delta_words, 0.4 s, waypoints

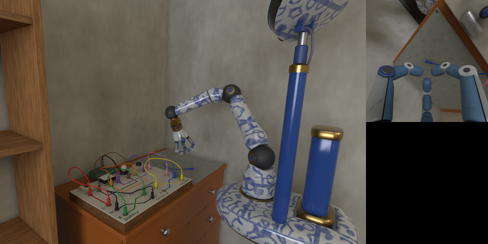R 35 388 1188, 36 91 20, -90 28 34, 18, tips 0 -17 133, 15 8 133, -15 8 132. Base. Camera 1439, 1 18 98, 100 -4 0

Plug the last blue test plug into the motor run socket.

R right 4 down 24 away 41 tipnear 10 ccw 12 tipright 5 open 1t500500500i500500500m500500500 B500500500
